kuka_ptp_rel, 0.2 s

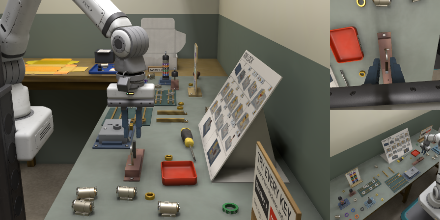R joints 129 33 94 0 54 53, -296 -443 113, 1 0 -100, 3 100 0, 19. Torso joints 438. Base. Camera -1219 -508 452, 96 -2 -29, -2 -100 0

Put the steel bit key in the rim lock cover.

PTP_REL {A1 -0.02, A2 0.14, A3 -0.10, A4 -0.23, A5 -0.12, A6 0.07}
